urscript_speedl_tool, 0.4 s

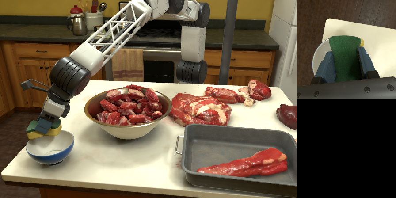R -345 443 738, -56 82 -13, -23 0 97, 44. Camera 565, 0 43 90, 100 1 0

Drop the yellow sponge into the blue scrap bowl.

speedl(in_tool([-0.067, -0.052, 0.040, 0.03, -0.03, -0.05]), a=5)
rq_move(139)
